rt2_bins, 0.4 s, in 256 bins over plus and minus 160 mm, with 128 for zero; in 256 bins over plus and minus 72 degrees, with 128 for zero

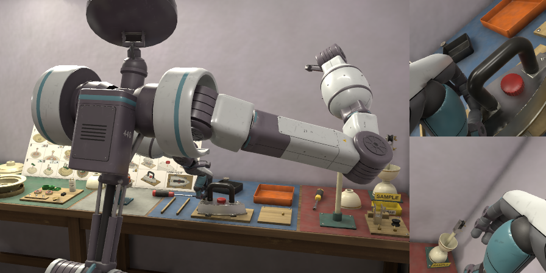R 762 -561 485, 34 -17 -93, 83 -41 38, 46, tips 22 25 153, 34 91 155, 9 91 154. L 624 -8 64, 0 0 -100, -100 10 0, 0, tips 24 -48 132, 28 -64 132, 9 -54 88. Base. Camera -988 -625 677, 92 35 -20, 35 -93 0

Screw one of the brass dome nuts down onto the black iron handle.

0 128 128 128 128 128 128 156 128 128 128 128 128 128 128 128 128 129 128 128 128 128 104 254 128 128 128 128 128 128 128 128 128 128 128 128
